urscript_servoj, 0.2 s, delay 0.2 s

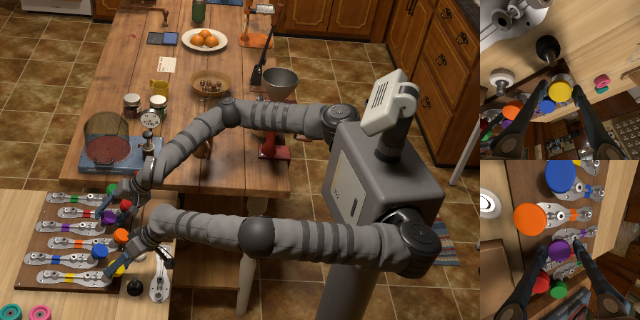R joints 74 40 -85 82 68 -75 164, 735 -280 22, 57 -12 -82, 82 1 57, 56. L joints 99 -6 -132 63 -111 45 -156, 722 -77 20, 56 -12 -82, 65 67 35, 55. Camera 712 994 1346, -22 -73 -65, -97 21 9
servoj([1.2858, 0.6904, -1.4846, 1.4262, 1.1894, -1.3158, 2.8659]) # right
rq_move(139) # right
servoj([1.7197, -0.1031, -2.3051, 1.1044, -1.9388, 0.7782, -2.7303]) # left
rq_move(141) # left

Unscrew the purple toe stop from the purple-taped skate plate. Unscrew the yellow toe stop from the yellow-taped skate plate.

servoj([1.2990, 0.6888, -1.5050, 1.4241, 1.1956, -1.3111, 2.7097]) # right
rq_move(178) # right
servoj([1.7098, -0.0929, -2.2831, 1.1043, -1.9593, 0.7920, -2.5767]) # left
rq_move(178) # left
